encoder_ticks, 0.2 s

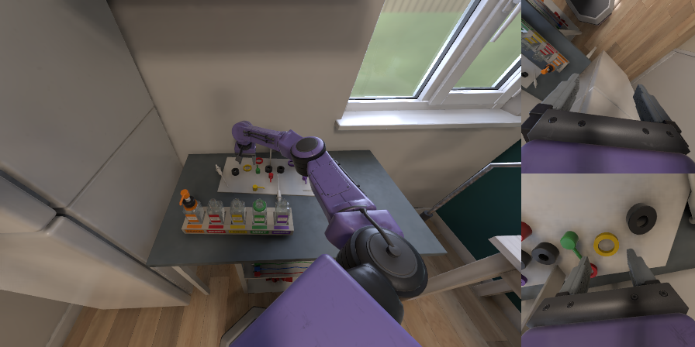R joints 88 34 71 43 -62 -81 74, 682 -403 52, 14 -13 -98, 66 75 0, 62. L joints 170 39 50 86 27 -152 100, 380 250 533, 0 0 -100, 0 100 0, 94. Torso joints 716. Base. Head -38 46. Camera 114 -49 653, 55 -43 -72, -61 -79 0
3052,2439,2856,2535,1340,1129,2892,62,3979,2493,2612,3025,2354,323,3183,94,716,0,0,2048,1617,2572

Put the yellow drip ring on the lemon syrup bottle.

3047,2440,2850,2540,1327,1152,2890,62,3979,2493,2612,3025,2354,323,3183,94,716,0,0,2048,1617,2572
